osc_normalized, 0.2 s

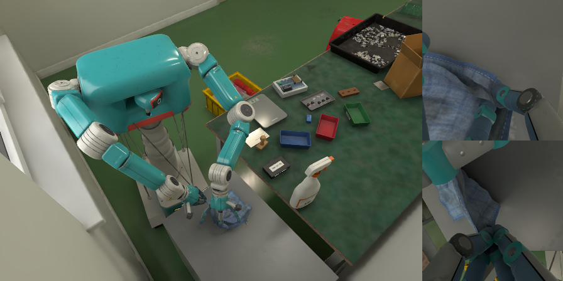R 511 74 717, 7 54 -84, -85 -40 -33, 0, tips 0 -4 124, 6 0 127, 0 4 127, -7 0 128. L 625 100 717, 45 -25 -86, 81 -30 51, 0, tips 0 9 125, 75 0 122, 0 -3 127, -75 0 122. Camera 1002 -49 1756, -58 22 -79, 41 91 -5

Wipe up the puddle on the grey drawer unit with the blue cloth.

[0.003, -0.131, -0.082, -0.037, 0.045, -0.089, 1.00, 0.000, 0.000, 0.000, 0.000, 0.000, 0.000, 0.000, 0.000, 0.000, 0.000, 0.000, 0.000, 0.005, -0.146, -0.077, -0.012, -0.002, 0.010, 1.00, 0.000, 0.000, 0.000, 0.000, 0.000, 0.000, 0.000, 0.000, 0.000, 0.000, 0.000, 0.000]
